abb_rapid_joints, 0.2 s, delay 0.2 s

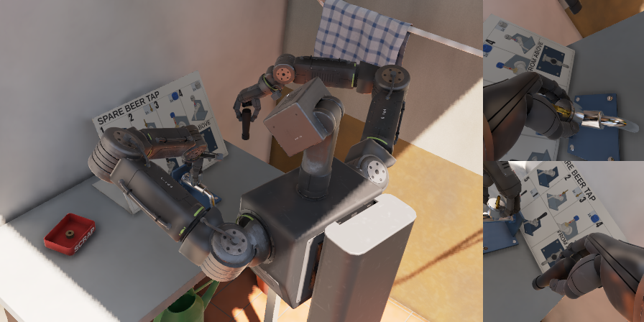R joints -49 121 55 104 108 -49 1, 534 -236 220, 0 0 -100, 79 61 0, 20, tips 13 22 104, 21 56 105, 4 55 105, -9 36 47, -19 35 43. L joints 115 21 -120 107 74 -39 56, 502 -29 118, -1 2 -100, -75 66 2, 32, tips 13 -17 105, 20 -61 105, 5 -61 105, -8 -34 50, -18 -33 45. Torso joints 695. Base. Camera -521 727 1130, 59 -54 -60, -63 -77 6
T_ROB_R: MoveAbsJ [-49.3,120.6,54.6,104.4,108.3,-49.1,1.0], vmax, fine, tool0;
T_ROB_R: g_MoveTo 20.3;
T_ROB_R: Set_thumb [13.4,22.5,104.1];
T_ROB_R: Set_index [20.7,55.8,105.5];
T_ROB_R: Set_middle [4.1,54.8,105.1];
T_ROB_R: Set_ring [-8.7,36.0,47.0];
T_ROB_R: Set_little [-18.5,35.4,43.1];
T_ROB_L: MoveAbsJ [114.5,20.7,-120.0,107.2,74.3,-39.2,56.2], vmax, fine, tool0;
T_ROB_L: g_MoveTo 31.6;
T_ROB_L: Set_thumb [12.9,-16.7,104.6];
T_ROB_L: Set_index [19.6,-60.7,105.3];
T_ROB_L: Set_middle [4.6,-61.1,105.2];
T_ROB_L: Set_ring [-8.2,-33.7,49.9];
T_ROB_L: Set_little [-17.7,-33.3,44.9];
Set_torso [695.3];
Set_base [0.0,0.0,0.0];

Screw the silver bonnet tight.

T_ROB_R: MoveAbsJ [-49.4,120.6,54.6,104.4,108.4,-49.1,1.0], vmax, fine, tool0;
T_ROB_R: g_MoveTo 5.3;
T_ROB_R: Set_thumb [13.8,34.5,101.0];
T_ROB_R: Set_index [19.4,49.2,103.7];
T_ROB_R: Set_middle [4.6,50.0,103.6];
T_ROB_R: Set_ring [-9.1,36.4,47.3];
T_ROB_R: Set_little [-18.2,35.4,43.1];
T_ROB_L: MoveAbsJ [95.4,24.9,-99.0,89.4,115.0,-51.7,-35.5], vmax, fine, tool0;
T_ROB_L: g_MoveTo 16.6;
T_ROB_L: Set_thumb [12.8,-36.4,99.6];
T_ROB_L: Set_index [18.8,-51.3,103.3];
T_ROB_L: Set_middle [4.6,-51.2,102.5];
T_ROB_L: Set_ring [-8.2,-34.2,48.1];
T_ROB_L: Set_little [-17.4,-33.3,43.6];
Set_base [0.0,0.1,0.0];
